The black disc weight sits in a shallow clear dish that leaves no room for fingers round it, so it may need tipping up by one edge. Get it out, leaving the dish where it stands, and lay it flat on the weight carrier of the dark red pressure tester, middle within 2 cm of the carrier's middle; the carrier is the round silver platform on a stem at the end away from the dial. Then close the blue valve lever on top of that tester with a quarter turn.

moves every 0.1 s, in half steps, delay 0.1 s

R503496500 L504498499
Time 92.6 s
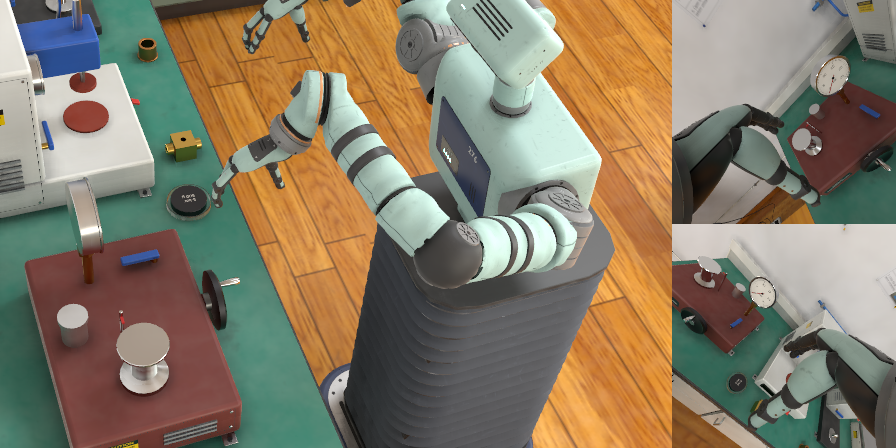C549 R507813621500600500407500463081t513490603i518589604m503590605e558778698 L500814536500600500593500537081t513510603i518411604m503411605e568784487

R503502500 L502502499
R502512499e497512497 L502512499e500504500
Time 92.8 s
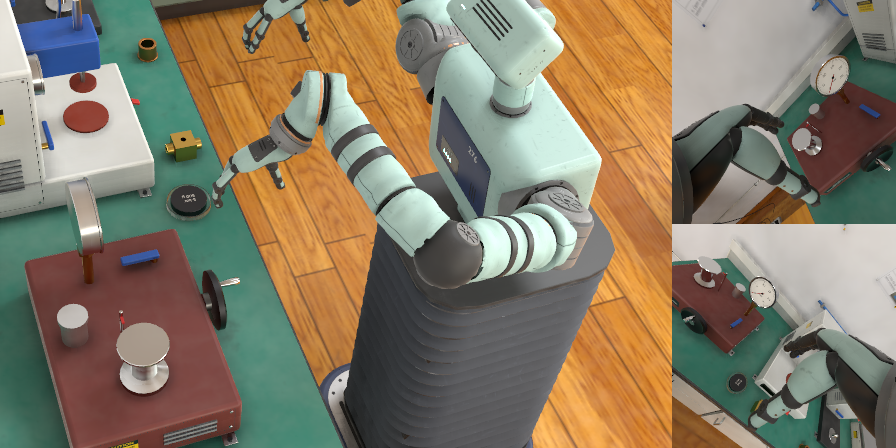C549 R507813621501600500407500463081t513490603i518589604m503590605e558778698 L500814536500600500593500537081t513510603i518411604m503411605e568784487

R500524497e495526497 L502524499e502512499
R500534497e490542498 L500536497e497524497
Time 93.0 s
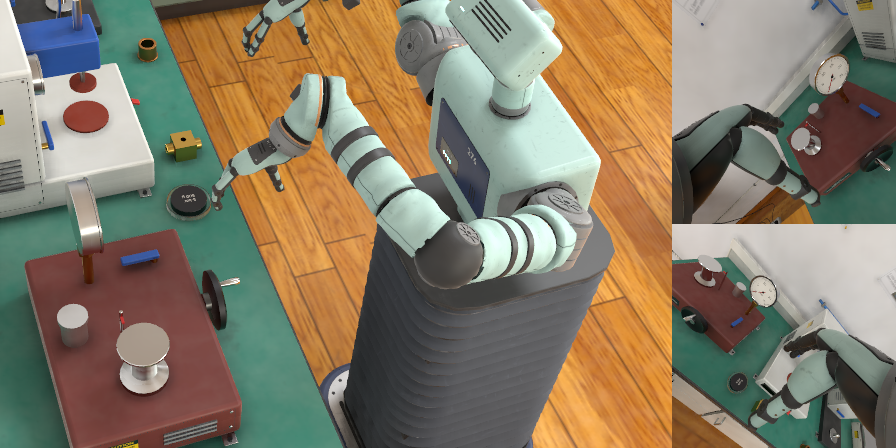C549 R507815621501600500407500463081t513490603i518589604m503590605e558779698 L500817536500600500593500537081t513510603i518411604m503411605e568785487

R499544498502500499500e486550501 L500544497502500499500e496530495
R502546499e484554503 L500548497e495534494
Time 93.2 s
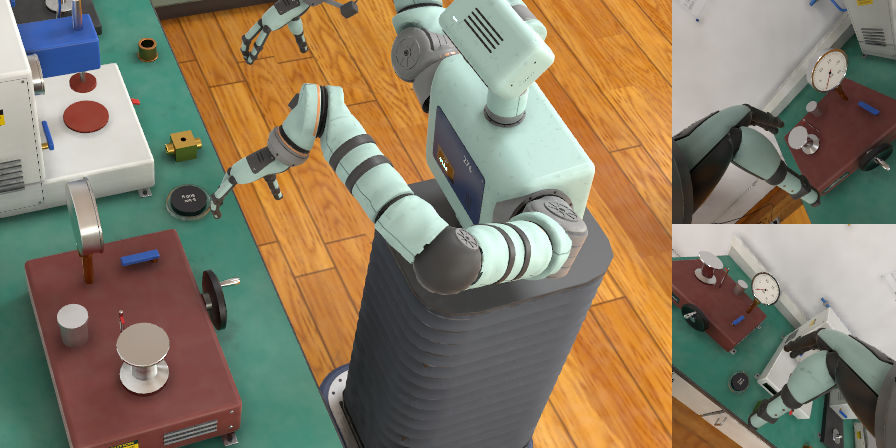C549 R507820621501600500407501463081t513490603i518589604m503590605e557784698 L499822535500600500593500537081t513510603i518411604m503411605e568787486

R503542500e484556503 L502542499e493534495
R503538500e484556503 L503538500e492534496
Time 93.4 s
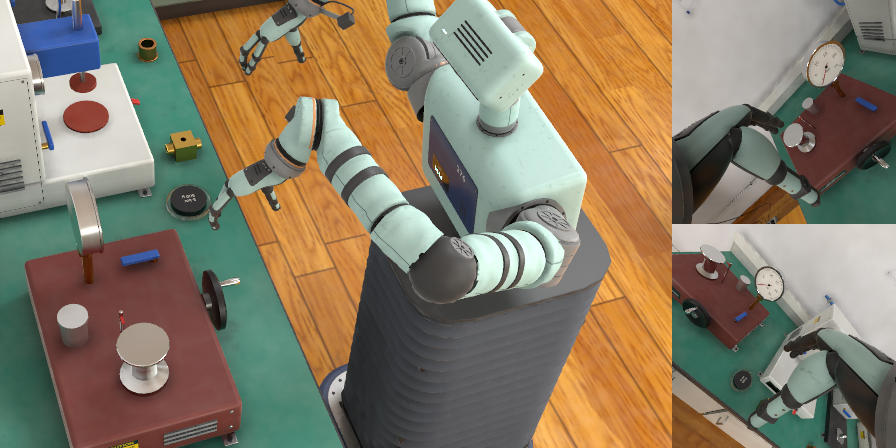C549 R506826621501600500407501463081t513490603i518589604m503590605e555790698 L499828535501600501593499537081t513510603i518411604m503411605e567791486

R504538499e483554501 L503536500e492536496
R504538499e484554500 L504538499e491536495
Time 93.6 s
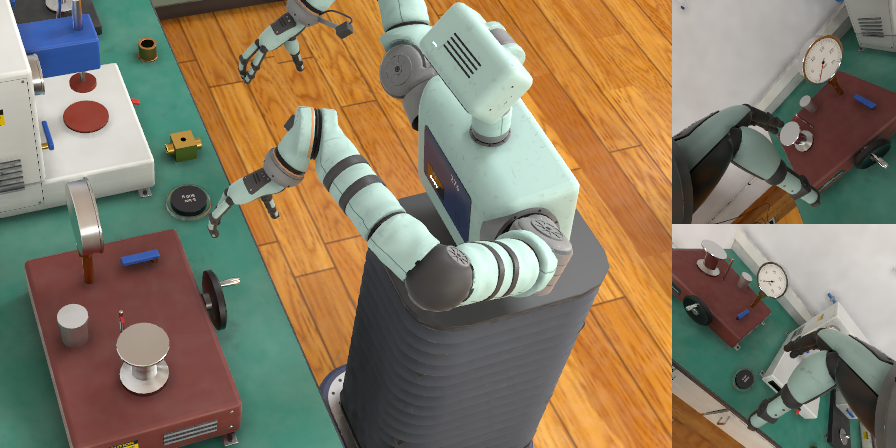C549 R506831621501600500407501463081t513490603i518589604m503590605e553797699 L499832535501600501593499537081t513510603i518411604m503411605e567795485

R503538500e484556500 L503538497e491536495
R503538500e487554500 L502536499e491536495
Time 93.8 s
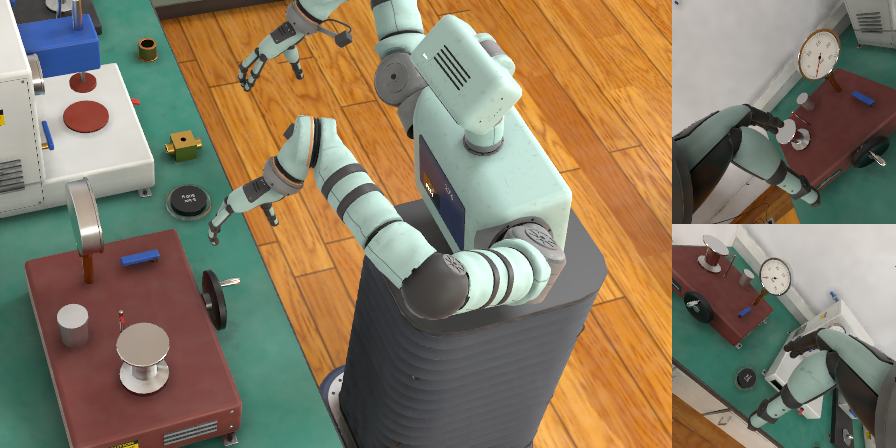C549 R506835621501600500407501463081t513490603i518589604m503590605e551803699 L499837535501600501593499537081t513510603i518411604m503411605e566799484

R503534500e490550498 L502534499e491536495
R503536500e493550498 L504536499e491536495
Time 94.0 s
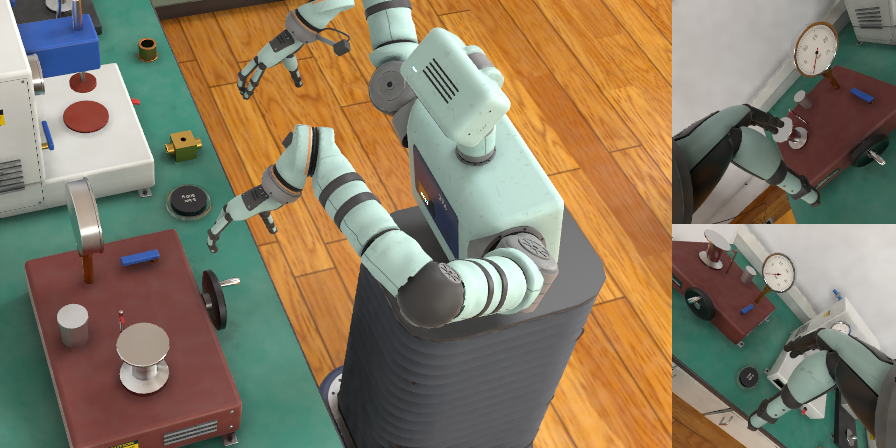C549 R506840621501600500407501463081t513490603i518589604m503590605e550809699 L498842535501600501593499537081t513510603i518411604m503411605e565803484

R504536502e496550498 L504534499e491538495
R504534502e499548496 L504532499e491536495
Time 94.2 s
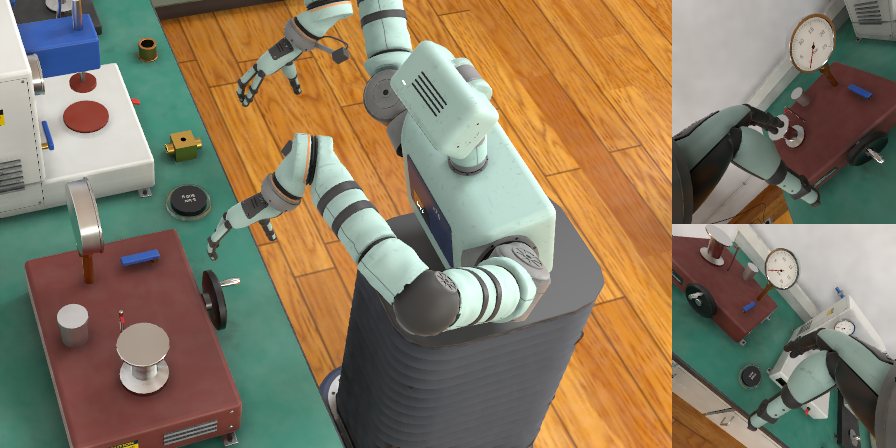C549 R506844621501600500407501463081t513490603i518589604m503590605e549815699 L499846535501600501593499537081t513510603i518411604m503411605e564807483

R506536501e502548496 L506536501e492536496
R506536501e503550495 L506536501e492536496
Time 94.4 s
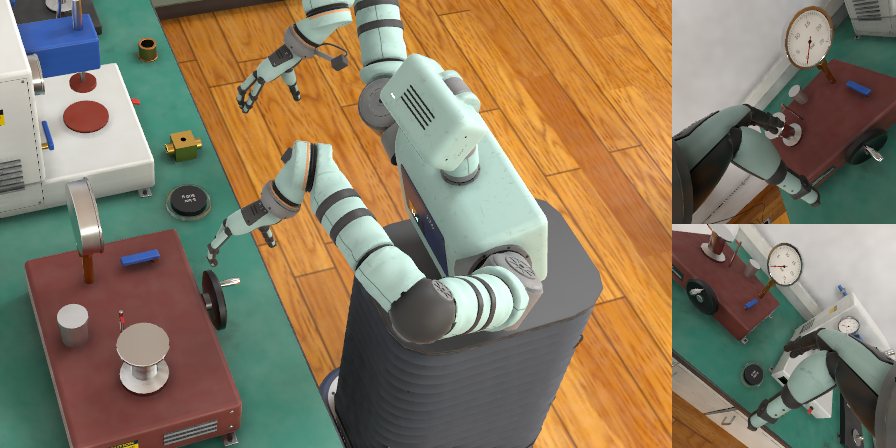C549 R506848621501600500407501463081t513490603i518589604m503590605e549820699 L499850535501600501593499537081t513510603i518411604m503411605e564811482

R506528501e503550495 L506526501e493534498
R507516502500500500500e503542495 L506514501498500501500e497526500
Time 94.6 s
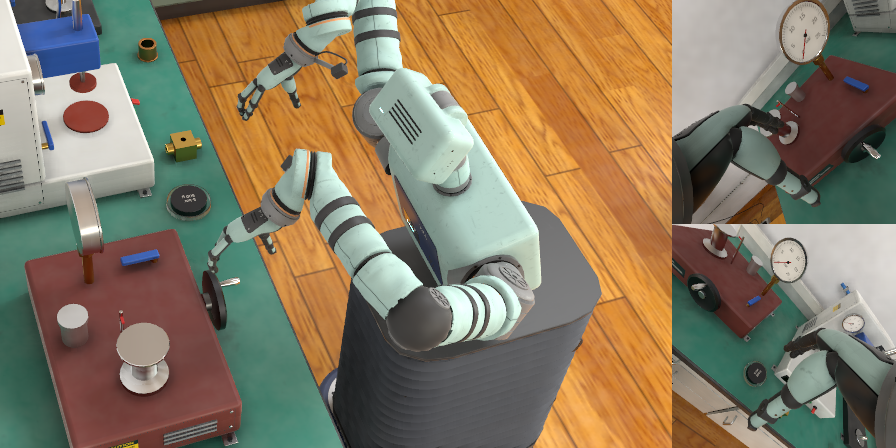C549 R507853621501600500407501463081t513490603i518589604m503590605e550826698 L499854535501600501593499537081t513510603i518411604m503411605e563814482

R507504502498500501500e505522496 L508502501e503510503
R507496502 L508494501e503498503
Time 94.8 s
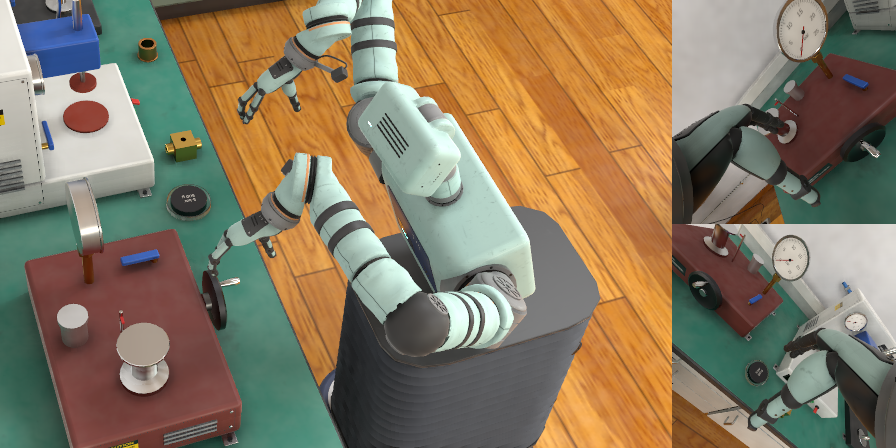C549 R507854621501600500407501463081t513490603i518589604m503590605e551831698 L499856535500600500593500537081t513510603i518411604m503411605e563817482

hold
hold
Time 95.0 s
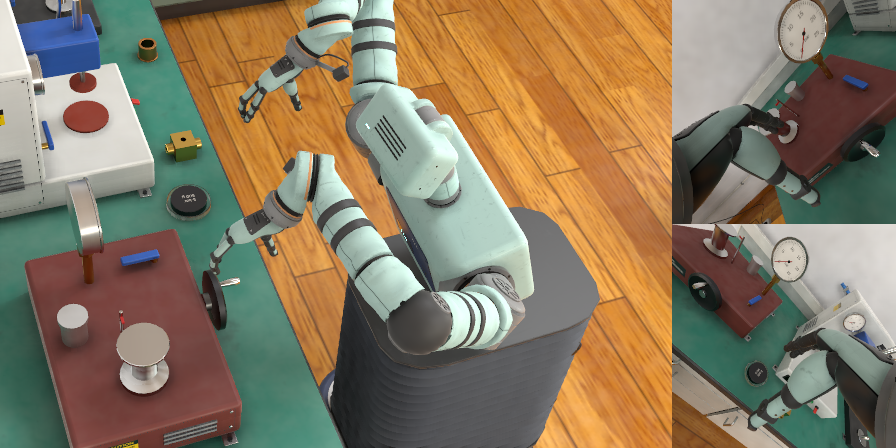C549 R507853621500600499407500463081t513490603i518589604m503590605e552832698 L500855536500600500593500537081t513510603i518411604m503411605e564817482

L499502498
hold
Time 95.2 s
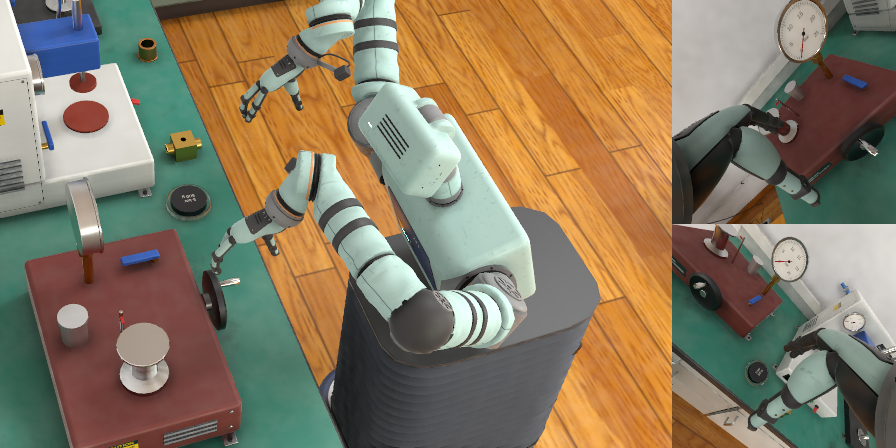C549 R508854621500600499407500463081t513490603i518589604m503590605e552832698 L500855536500600500593500537081t513510603i518411604m503411605e564817482

R502500499m500498500
Ri498500500m500483498
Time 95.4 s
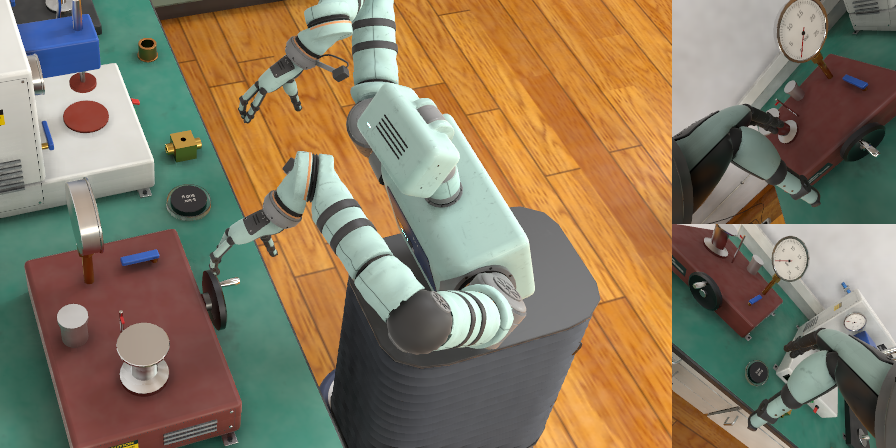C549 R507854621501600499407500463081t513490603i518589604m503590605e552832698 L499855536500600500593500537081t513510603i518411604m503411605e564817482

Ri496500500m500460486
Ri496500500m501453466
